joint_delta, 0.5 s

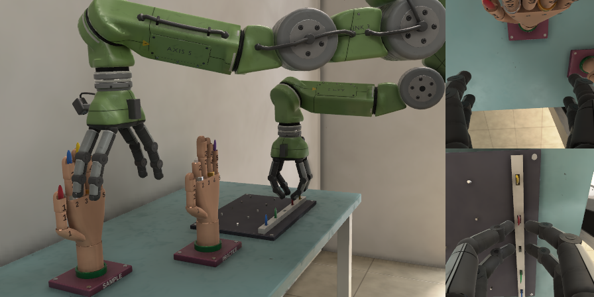R joints -17 -37 61 70 141 116 -26, 376 -110 860, 0 -1 -100, -100 -8 0, 13, tips 19 -14 147, 18 15 147, -18 15 147, -18 -15 147. L joints 36 -18 91 30 133 130 -173, 423 448 1007, 0 0 -100, 0 -100 0, 126, tips 18 74 147, 18 -74 147, -18 -74 147, -18 74 147. Torso joints 812. Base. Camera -144 1014 1185, 53 -83 -16, -84 -54 -3

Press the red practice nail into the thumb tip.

R499513476493515472516499t500502500i500498500m500499500r500502500 B500500500
